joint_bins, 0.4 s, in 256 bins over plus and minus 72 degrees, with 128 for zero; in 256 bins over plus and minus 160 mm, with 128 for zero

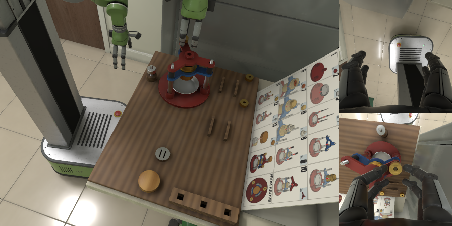R joints -15 -13 82 38 128 137 57, 501 -89 1032, 0 0 -100, 8 100 0, 32, tips 18 -24 147, 18 24 147, -18 23 146, -18 -23 146. L joints -16 -30 2 93 158 78 -96, 208 161 695, 0 0 -100, 0 -100 0, 126, tips 18 74 147, 18 -74 147, -18 -74 147, -18 74 147. Torso joints 831. Base. Camera 483 -732 1526, -2 58 -81, 99 11 6

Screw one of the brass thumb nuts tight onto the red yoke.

125 125 132 126 129 127 42 65 128 128 128 128 128 128 128 128 128 128 128 128 128 128 128 129 128 129 128 255 128 128 128 128 128 128 128 128 128 128 128 128 127 128 128 128
